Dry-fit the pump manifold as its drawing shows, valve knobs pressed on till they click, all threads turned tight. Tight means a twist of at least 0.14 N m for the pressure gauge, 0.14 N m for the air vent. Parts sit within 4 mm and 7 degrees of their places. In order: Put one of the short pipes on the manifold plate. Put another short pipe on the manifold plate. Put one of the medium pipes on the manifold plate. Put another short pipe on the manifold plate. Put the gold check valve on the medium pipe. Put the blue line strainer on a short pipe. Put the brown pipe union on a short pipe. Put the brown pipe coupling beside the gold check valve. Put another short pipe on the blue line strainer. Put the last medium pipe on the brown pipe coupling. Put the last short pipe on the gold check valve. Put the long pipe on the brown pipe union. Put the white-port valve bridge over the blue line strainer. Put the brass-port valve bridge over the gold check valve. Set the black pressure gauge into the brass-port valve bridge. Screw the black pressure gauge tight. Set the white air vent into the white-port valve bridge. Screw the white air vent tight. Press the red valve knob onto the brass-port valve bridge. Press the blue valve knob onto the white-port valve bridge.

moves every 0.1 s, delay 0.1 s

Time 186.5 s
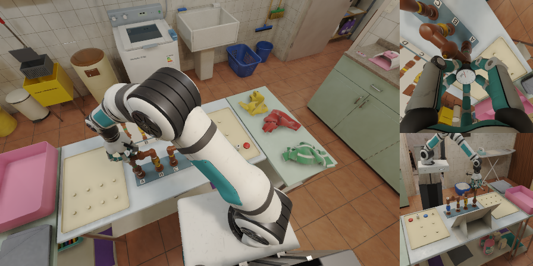C555 R414678344500600500402500480042t500471647i526492646m515523646r483524647l472490647e485555302

R519474504500499500500l497499500
R535477509r499501500l499500500
R547485513500498500500i502499501
R553495514500496499500m501500500r500499500
R554502514500496499500
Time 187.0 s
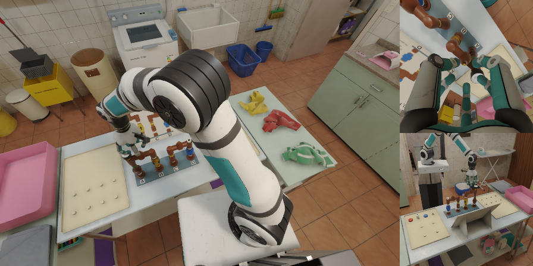C555 R432668349500600500403500477050t500467647i531490647m518527647r481527647l469489647e498545300

R554506514500496500500
R554509514500496500500
R554510514500497499500
R554511514500497499500
R554511514501496500500
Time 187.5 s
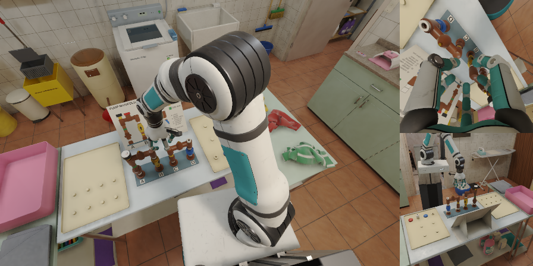C555 R458673356500600500404500471050t500467647i531490647m519527647r481527647l469489647e508541302

R554512514501496499500
R554512514500497499500
R553513514500497499500
R553514514501496500500
R553516513501496500500
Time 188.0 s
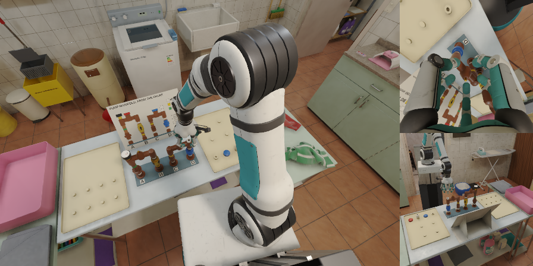C555 R489681365499600500407499463050t500467647i531490647m519527647r481527647l469489647e519540307

R553517513500497499500
R552518514500497499500
R551519514501496499500
R551521513501496499500
R550522513500497499500
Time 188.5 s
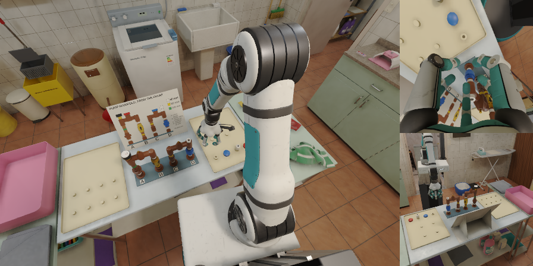C555 R517692373500600500410500457050t500467647i531490647m519527647r481527647l469489647e529544318

R549525514500497500500
R548527513501496500500
R547529512501496499500
R545531512501497499500
R544532512501497499500
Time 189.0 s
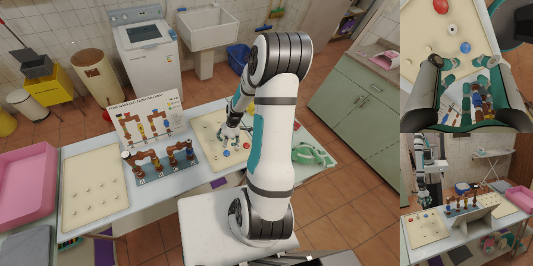C555 R540705379499600500412499452050t500467647i531490647m519527647r481527647l469489647e538552329

R542533512500497499500
R536531510500498499500
R528527507
R515521503
R505515501
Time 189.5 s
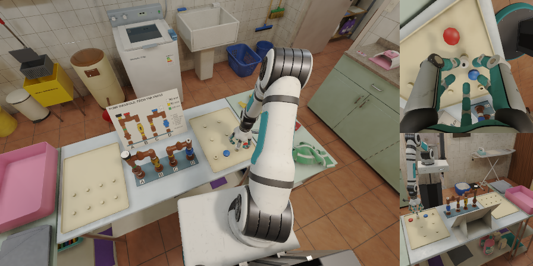C555 R559723384500600500414500449050t500467647i531490647m519527647r481527647l469489647e551568342

R500508499
R499502499501500500500
hold
hold
hold
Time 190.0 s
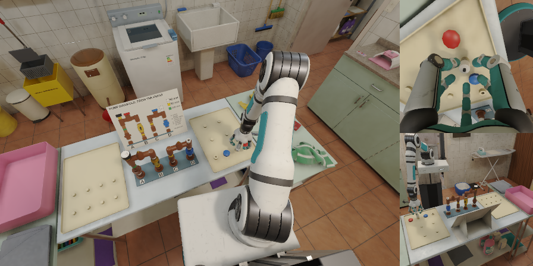C555 R559725384500600500414500448050t500467647i531490647m519527647r481527647l469489647e551569343

hold
hold
R499499500
hold
hold
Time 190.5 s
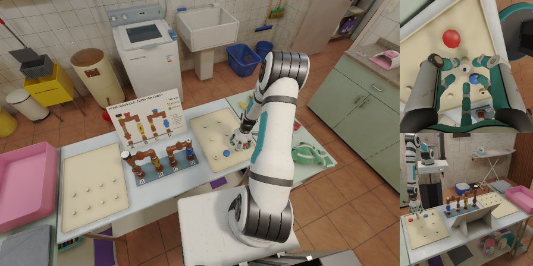C555 R559725385500600500414500449050t500467647i531490647m519527647r481527647l469489647e551569343

hold
R498510502t500504500i496502500m498497500r502497500l504502500
R496520505t500506500i495502500m497496500r503496500l505502500
R497521503t500506500i494502500r503496500l506502500
R499515501t500506500i494502500m497496500r503496500l506502500
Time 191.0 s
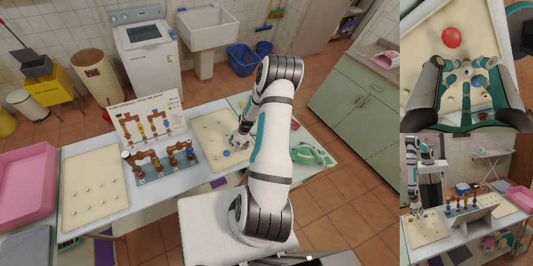C555 R557731386500600500414500449043t500471647i528491647m517524647r482524647l472491647e551573346

R500508499t500506500i494502500m497496500r503496500l506502500
Rt500506500i494502500m497496500r503496500l506502500
Rt500506500i494502500m497496500r503495500l506502500
Rt500506500i499500499m497496500r503495500l506502499
Rt500501500m497496500r503495500l506502500
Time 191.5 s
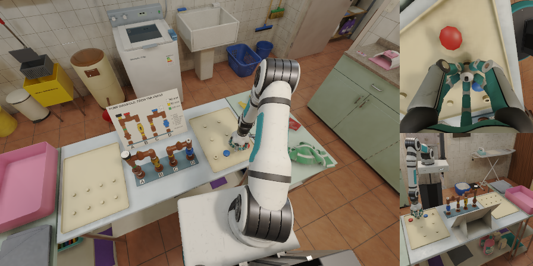C555 R557734386500600500414500449027t500480647i521494648m513518647r487517647l481494647e551577348

Rt500499499m497495500r504495500l504501500
Rt500503499i497500499m499498499r501499499l502501499
Rt500510496i490503496m495493495r505494495l509503494
R501498499t500515493i483506491m490488491r509488491l516506490
R501489499t500517491i479507488m487483487r512484488l520507487
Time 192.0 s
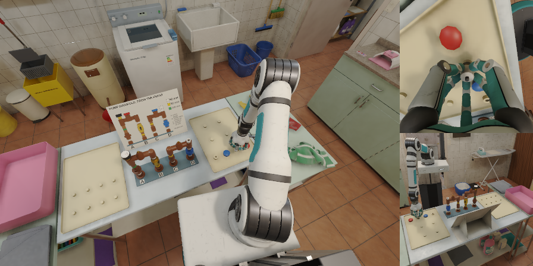C555 R557734386500600500414500449023t500482647i521494646m512517647r489515646l484495647e551577348

R499477499500499500500i480506489m487483488r511484489l519506488
R492466497500494500500t500515492l519505488
R484459495500488500500
R476458494500484500500
R469461494499482500500
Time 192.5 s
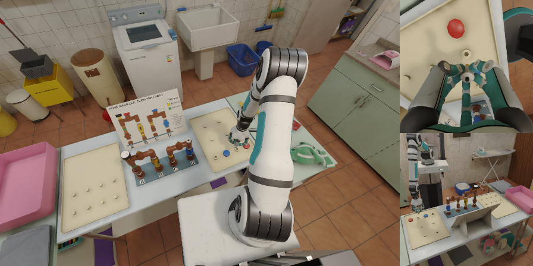C555 R551716385500600501423501436022t500482647i520495646m512517646r489514646l484495646e546562339

R465465493499481500500
R463466492500481500500
R462467492500481500500
R461467492500481501500
R461468491499481501500
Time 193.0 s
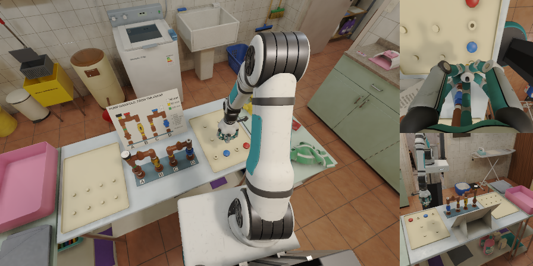C555 R533700382501600501448501415022t500482647i520495646m512517646r489514646l484495646e536551329

R462469492499481500500
R462469492500481500500
R461469492500481501500
R461469491499481501500i480504489r512486490l519505489
R461470492499481501500
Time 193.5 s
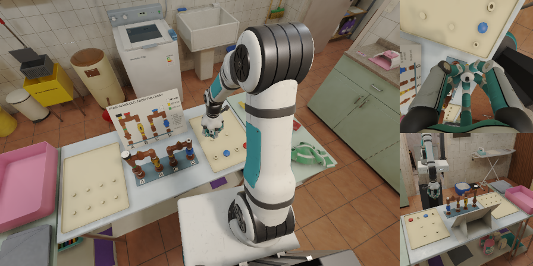C555 R511683377501600501481501402022t500482647i520494646m512517646r489514646l484495646e528542315

R460472492500481501500
R461474492500482500500
R464481492500484500500
R469489493499487501500
R477502495499492501500
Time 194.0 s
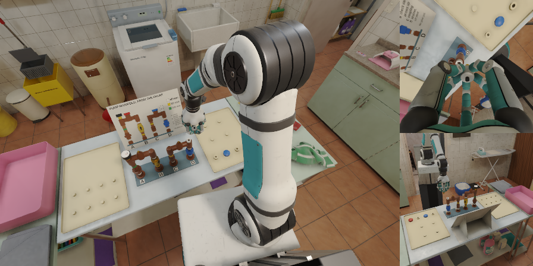C555 R490670374501600501515501401022t500482647i520494646m512517646r489515646l484495646e522538306

R486512497
R494514498
R499510498
hold
hold
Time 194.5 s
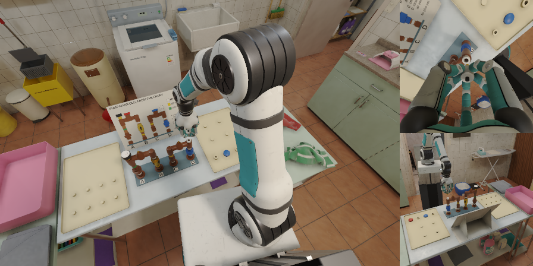C555 R484675373500600500519500402022t500482647i520494646m512517646r489515646l484495646e518540309

R501499499
hold
hold
hold
R503499499
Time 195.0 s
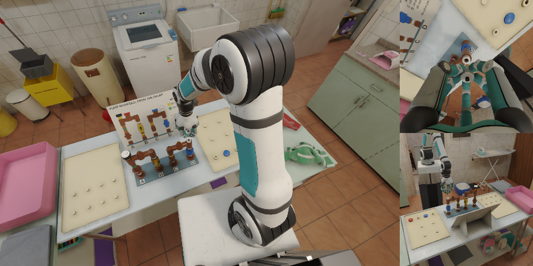C555 R484676373500600500519500402022t500482647i520494646m512517646r489515646l484495646e518541309

hold
hold
hold
R500512501
R500523502i481505489m487483487l519504489
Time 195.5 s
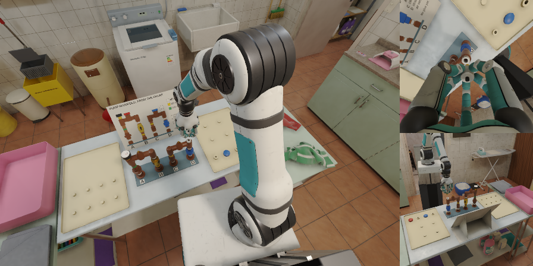C555 R485676373500600500519500402022t500482647i520494646m512517646r489515646l484495646e518541309

R500521501
R501513499
R502508498
R502507499
hold
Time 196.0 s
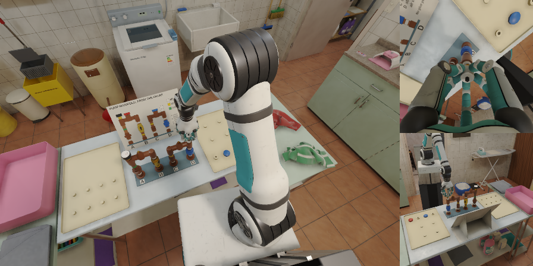C555 R484685373500600500519500402022t500482647i520494646m512516646r489515646l484495646e515544314

hold
Rt501511494i485503493m490487492r509489493l515503492
R502504498t500504498i495501498m497495498r503496498l505501498
R503505497t500499500i501500500m501500500r500501500l499500500
R504505497
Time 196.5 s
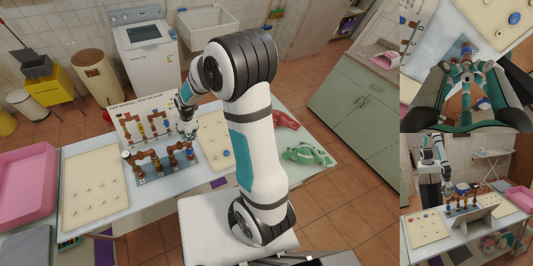C555 R484685374500600500519500402024t500481647i521494646m512517646r488515646l483495647e515545315

R504505497t500499500m500501500r500501500
Ri500499500l500500499
Rt500497500i502499500m501502500r498502500l498499500
Rt500493500i506497500m503505500r496505500l492497500
Ri506497500m504505500l492497500
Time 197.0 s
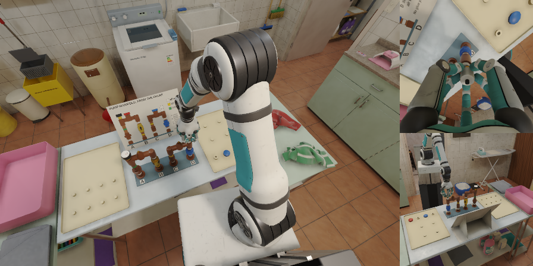C555 R485686373500600500519500402028t500478647i523494646m514519647r487517646l481494646e515545315

Ri503498500m502503500r498503500l495498500
Rt500500499m501500500
Rt500503499i499500500m499498500r501498500l502501500
Rt500505500i496501500m497496500r503496500l504502500
R501499499500501500500m497496500l504502500
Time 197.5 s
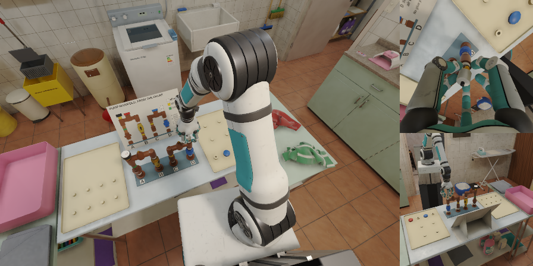C555 R485686373500600500519500402035t500475646i527491646m516522647r485520647l476492647e515545315

Rt500504500i496501500m497496500r503496500l505501500
R501499499500502500500t500505500i496502500m497496500r503496500l505501500
R501499500500505500500t500503500i496502500m497496500r500499500l503501500
R501500500500511500500t500499500i496502501m497496500l500500499
R501500499500527500500t500499499i496501500m499499499r499500499l499500499
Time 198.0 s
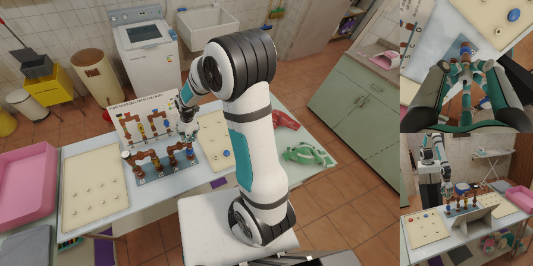C555 R485686373500600500513500401026t500480647i521494647m512516647r488518647l480494647e515545315

R501500498501543500500i495501500m500500499
R501500499501550500500i494502500
R501499499500551501500t500504499i495502498m496495498r504495498l505502498
R501499500500552501500t500508497i491503494m493490495r507490495l511503495
R501499500500552500500t500510495i487504491m491487493r510487492l515504493
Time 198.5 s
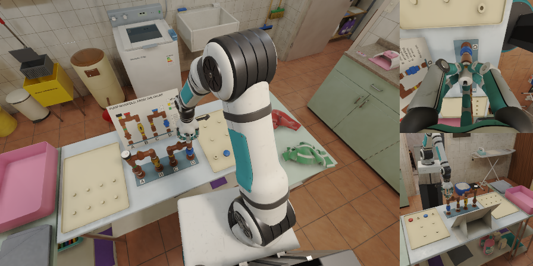C555 R485686373500600500436500423024t500480646i517495648m511515646r487517647l479494646e515545315

R501499499500551500500m492489493
R501499499500551500500
R501499499500551500500r508488493
R501499500500551500500
R501499500500551501500
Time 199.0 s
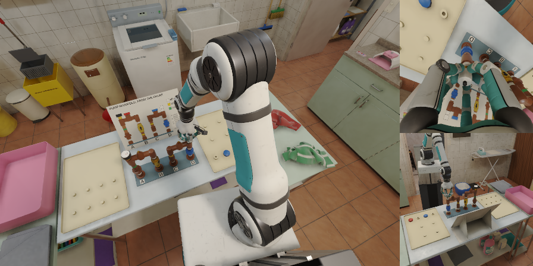C555 R485686373501600500402500519022t500480646i516495646m510514646r488517646l480494646e515545315

R501499500500552501500
R502499499500552500500
R502499499500551500500
R501499499500551500500i489504494
R501499500500551500500
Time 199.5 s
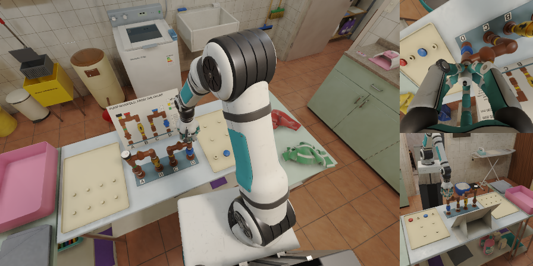C555 R485686373500600500451500587022t500480646i516495646m510514646r488517646l480494646e515545315

R502499500500551501500
R502499499500551501500
R502499499500552500500
R501499499500552500500
R501499499501551500500
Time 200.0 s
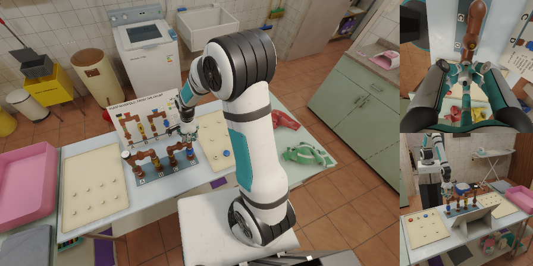C555 R485686373500600500553500585022t500480646i516494646m510514646r488517646l480493646e515545315

R502499499500551500500
R502499499500551500500
R502499499500551500500
R501499499500551500500
R502499499501551501500
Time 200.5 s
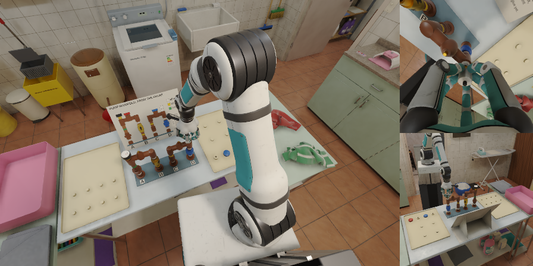C555 R485686373500600500599500515022t500480646i516494646m510514646r488517646l480493646e515545315

R502499499501551500500i490504494m491490493r507488493l514504492
R501499498500552500500
R500499499500551500500
R501499499500536500500
R502499499500515500500
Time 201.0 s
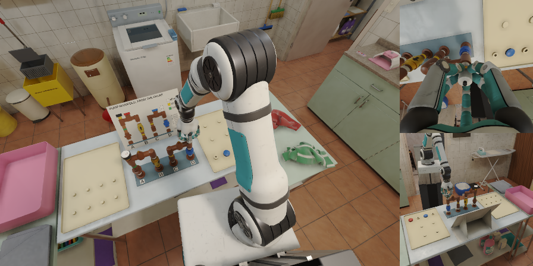C555 R485686373500600500571500429022t500480646i516495646m510514646r488516646l480493646e515545315

hold
R501499499
Ri491503496m492490494r506489494l513504494
Rt500504498i496501498m497496497r503495497l506502497
Rt500499500i500500499m500501500r500501500l499500500
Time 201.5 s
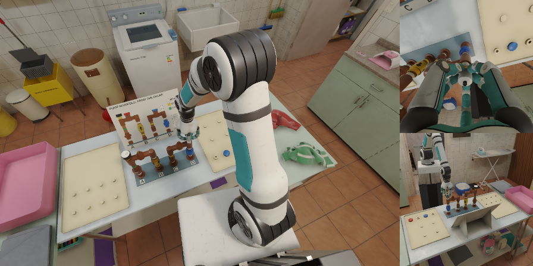C555 R485686373500600500566500425022t500480646i517494647m510514646r488516646l480493646e515545315

R501499499500498501500i501500500
R501499499500495501500t500499500m500501500r499500500
R502499499500480500500i501500500r499500500l500500499
R502499499501462500500t500498500i502499500m501501500r499501500l499499500
R501499499500451500500t500496500i503499500m502503500r498503500l496499500
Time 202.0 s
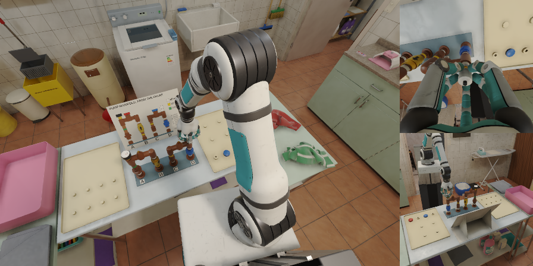C555 R485687373500600500586500448027t500478646i518494647m511516646r486518647l477493646e515545315

R501499500500449500500t500497500i503499500
R501499500500449500500i504499500m502503500l498499500
R501499499500448500500i504499500m502503500
R501499499500448500500m502503500l501500500
R501499499500449500500t500499500
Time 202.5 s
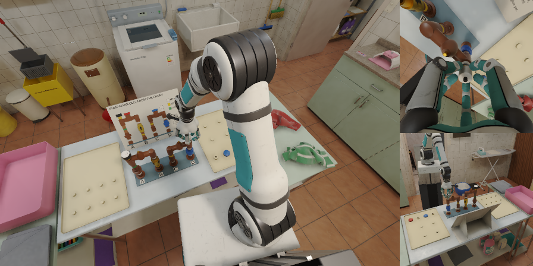C555 R485686373500600500595500532034t500475646i523493647m514519646r484521647l475491646e515545315

R501499499500449500500
R501499499500448500500
R501499499500448500500
R501499499500449500500
R501499499500449500500
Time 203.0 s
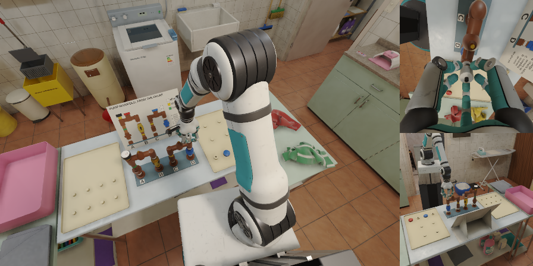C555 R485686373500600500527500596036t500474646i524492647m515521646r484521647l475492646e515545315

R502499499500448500500
R502499500500448500500
R501499500500449500500
R501499499500449500500
R501499499500449500500
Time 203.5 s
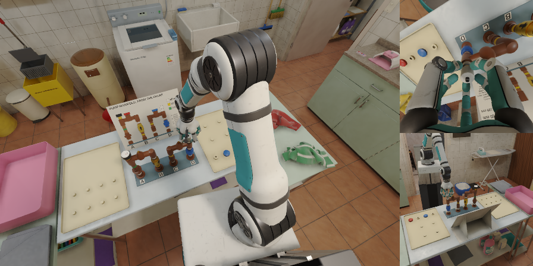C555 R485686373500600500436500577036t500474646i524492647m515521646r484521647l475492646e515545315

R501499499500449500500
R501499499500448500500
R501499499500448500500
R501499499500449500500
R501499499500449500500
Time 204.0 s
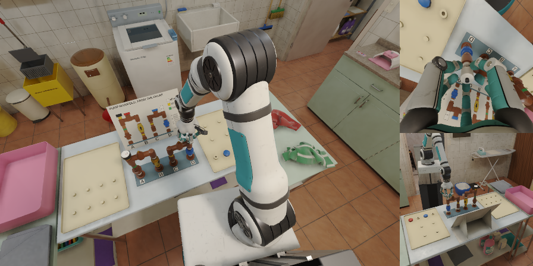C555 R485686373500600500400500490036t500474646i524492647m515521646r484521647l475492646e515545315

R501499499501462500500
R501499499501482500500
hold
hold
R502500500500501500500t500502500i498501500m499499500r502498500l501501500
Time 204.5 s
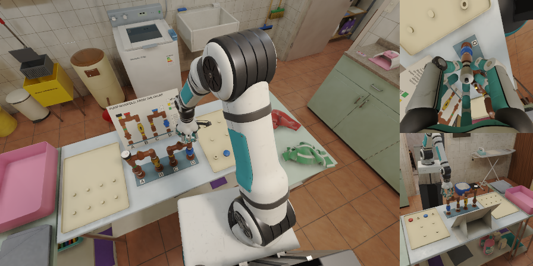C555 R485686373500600500414500448036t500474646i524492647m515521646r484521647l475492646e515545315

Rt500505500i495501500m498496500r504496500l504502500
R501499499500501500500r504496500
R501498499500502500500t500505500i495502500m497496500r504495500l504501500
R501499499500504500500t500505500i495502500m497496500r504495499l504501500
R502499499500510500500t500505500i499501500m497496500r501499499l504501500
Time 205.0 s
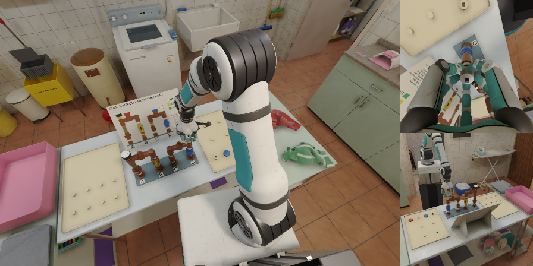C555 R485686373500600500413500451026t500480647i520493647m513517647r488517648l479493646e515545315

R502499499500526500500t500499500m500500499l504501500
R501500499500542501500t500502499i497501498m498498498r502496498l501500499
R501500499500550501500t500505497i491503496m494494496r506491496l505501497
R501499499500551500500t500510496i487505494m491489494r508488494l510503495
R501499499500551500500t500511495i484506492m489488493r510486492l513504493
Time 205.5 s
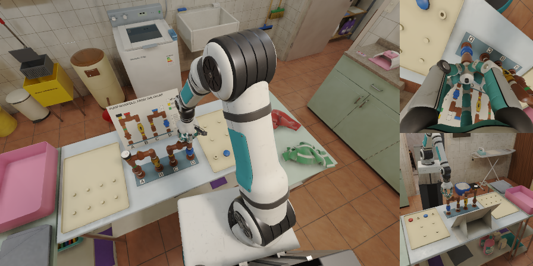C555 R485687373500600500401500514024t500481647i518493647m513516647r488516647l481494646e515545315

R501499499500551500500i485506492
R502499499500552500500
R502499500500552500500i486506492l513503493
R501499500500551501500
R501499499500551501500
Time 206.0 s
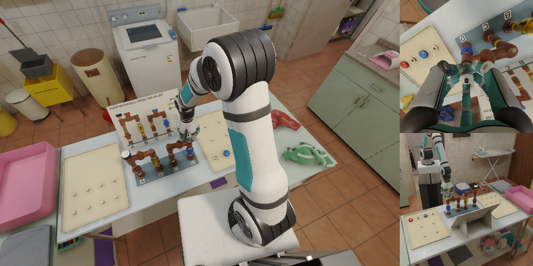C555 R485687373500600500455500589023t500482647i517494647m512516647r488516647l482494646e515545315

R501499499500551500500
R501499499500551500500
R501499499500551500500
R502499499501552500500
R502499499501552500500
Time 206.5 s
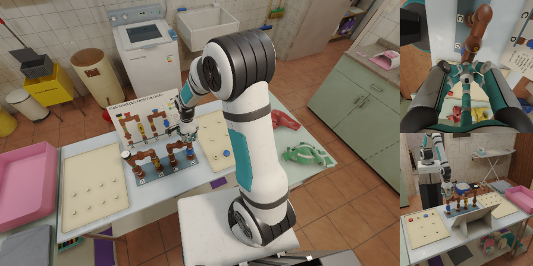C555 R485687373500600500547500588023t500482647i517494647m512516647r488516647l482494646e515545315

R501499499500551500500
R501499500500551501500
R501499500500551501500
R502499499500551500500
R501499499500551500500
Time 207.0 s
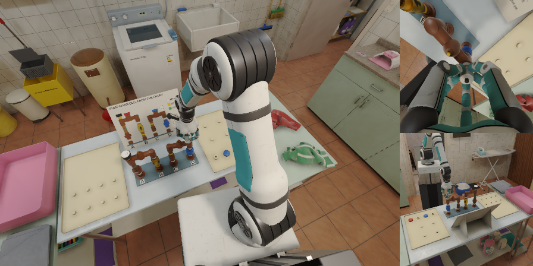C555 R485687373500600500600500502023t500482647i517494647m512516647r488516647l482494646e515545315

R501499499501552500500
R501499499501552500500
R501499499500549500500
R501499499500532500500
hold
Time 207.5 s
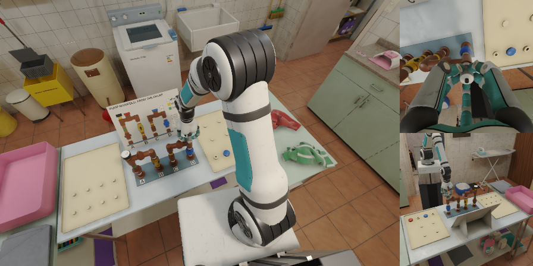C555 R485687373500600500567500426023t500482647i517494647m512516647r488516647l482494646e515545315

hold
Rr511487491l513502493
Rt500508496i489505494m491491494r509490493l511502495
Rt500503498i496502498m497497498r504496498l504501498
Rt500499500i500499500m500501500r499500500l499500500
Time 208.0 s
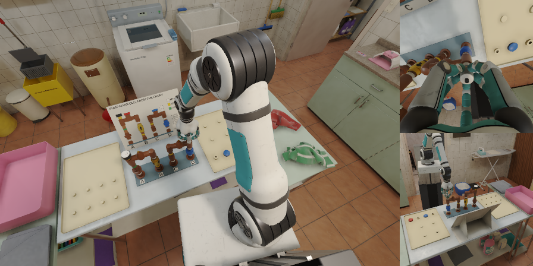C555 R485687373500600500566500425023t500482647i518494647m512516647r488516647l482494646e515545315

R502499499500498500500r499500500
R502499499500493500500i500500499m500501500r499501500l499500500
R502499499500476500500t500499500i501500500m500501500
R501500499500459500500t500497500i503499500m502502500r499502500l498499500
R501500499500451500500t500493499i506498499m503504499r497505499l494498499
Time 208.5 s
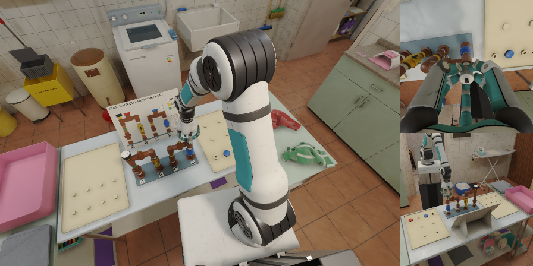C555 R485687373501600500588500452028t500479647i520493647m514518647r486518648l480494646e515545315

R501499500500449500500t500495500r498504499l494498500
R502498500500448500500t500497500i503499500m501502500l496499500
R502499499500448501500m500501500l499500500
R501499499500449500500r500499500l501500500
R501499499500449500500r500499500
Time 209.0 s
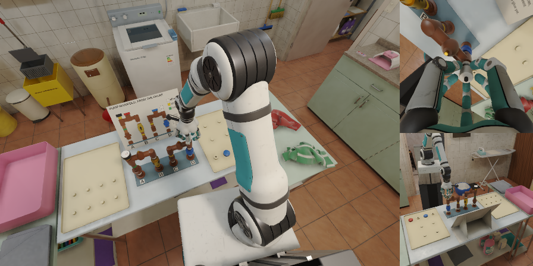C555 R485687373500600500589500545037t500474647i525491647m515521647r484522647l475492646e515545315

R501499499500448500500
R502499499500448500500
R501499500500449500500
R501499500500449500500
R501499499500449500500
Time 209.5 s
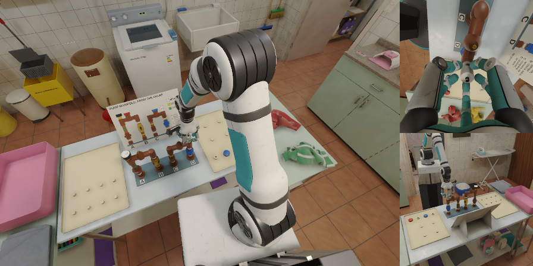C555 R485687373500600500523500597036t500474647i525491647m515521647r484521647l476492646e515545315

R502499499500448500500
R501499499500448500500
R501499499500449500500
R501499499500449500500
R502499499500448500500
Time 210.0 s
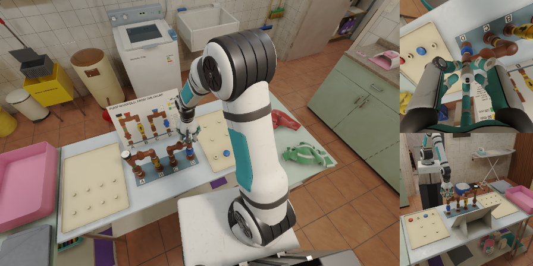C555 R485687373500600500426500567036t500474647i525491647m515521647r484521647l476492646e515545315

R502499499500448500500
R501499499500449500500
R501499499500449500500
R501500499501449500500
R501500500501450500500
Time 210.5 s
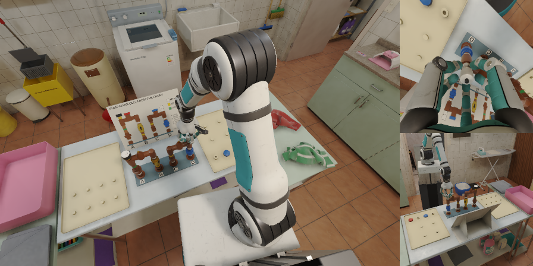C555 R485687373500600500401500487036t500474647i525491647m515521647r484521647l476492646e515545315

R501499499500466500500
R501498499500486500500
hold
R502499499
hold
